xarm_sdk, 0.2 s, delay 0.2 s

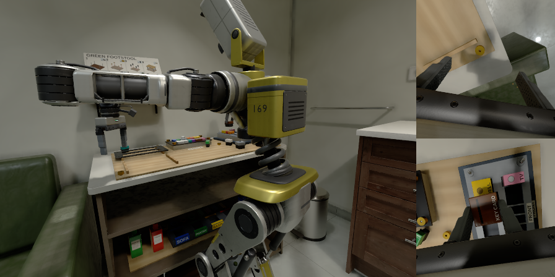R 578 -453 952, 34 -2 -94, -8 -100 -1, 43. L 403 364 927, 0 0 -100, -65 76 0, 110. Base. Camera -375 527 1075, 76 -62 -18, -64 -77 -4
right.set_servo_cartesian([578.3, -453.3, 951.7, -179.7, -20.0, -4.7])
right.set_gripper_position(331)
left.set_servo_cartesian([403.1, 364.0, 926.7, 180.0, 0.0, -139.4])
left.set_gripper_position(850)
base.move(0.0, 0.0, 0.0)

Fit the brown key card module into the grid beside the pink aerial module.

right.set_servo_cartesian([579.5, -518.8, 931.7, -179.9, -20.2, -6.3])
right.set_gripper_position(254)
left.set_servo_cartesian([403.0, 364.0, 926.6, 180.0, 0.0, -139.4])
